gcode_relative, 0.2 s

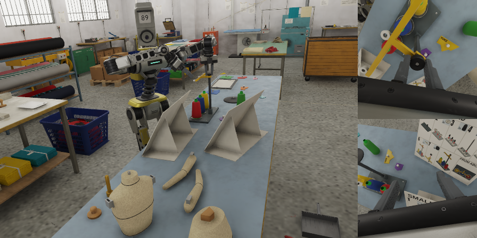R 487 -11 376, 37 60 -71, 85 -53 1, 75. L 355 275 311, 1 2 -100, 56 83 2, 28. Base. Camera 1668 -1010 712, -74 56 -37, 62 78 -6

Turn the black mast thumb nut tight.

T2 G91 G1 X-0.6 Y0.7 Z0.0 A-0.3 B0.2 C-23.6 S0.3
